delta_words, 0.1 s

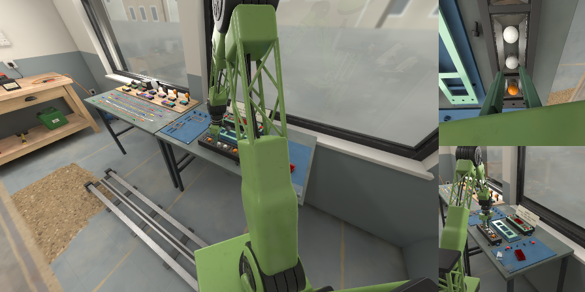R -16 598 707, -1 100 0, -34 0 -94, 28. Base. Head -16 42. Camera 1474, 0 67 74, 100 0 0

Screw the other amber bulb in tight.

R left 6 away 4 ccw 21 B500500500
